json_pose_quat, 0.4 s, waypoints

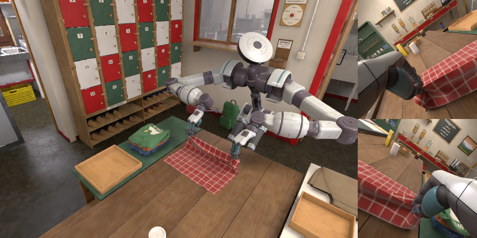R 677 -113 132, 27 -1 -96, 96 -1 27, 0, tips 20 46 154, 29 61 154, 6 60 155. L 678 211 132, 27 0 -96, -96 0 -27, 0, tips 20 -47 153, 31 -63 155, 6 -57 153. Base. Camera 1568 564 902, -64 -57 -51, -67 74 2
{"right": {"position": [0.677, -0.113, 0.132], "rotation": [0.099, 0.703, 0.698, 0.095], "gripper": 0.000, "thumb": [0.020, 0.046, 0.154], "index": [0.029, 0.061, 0.154], "middle": [0.006, 0.060, 0.155]}, "left": {"position": [0.678, 0.211, 0.132], "rotation": [0.096, -0.701, 0.700, -0.098], "gripper": 0.000, "thumb": [0.020, -0.047, 0.153], "index": [0.031, -0.063, 0.155], "middle": [0.006, -0.057, 0.153]}, "base": [0.000, 0.000, 0.000]}

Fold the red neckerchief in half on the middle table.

{"right": {"position": [0.706, -0.114, 0.131], "rotation": [0.113, 0.704, 0.693, 0.113], "thumb": [0.023, 0.065, 0.148], "index": [0.029, 0.051, 0.151], "middle": [0.006, 0.056, 0.152]}, "left": {"position": [0.707, 0.210, 0.132], "rotation": [0.111, -0.698, 0.698, -0.113], "thumb": [0.022, -0.062, 0.149], "index": [0.029, -0.052, 0.151], "middle": [0.007, -0.056, 0.152]}}
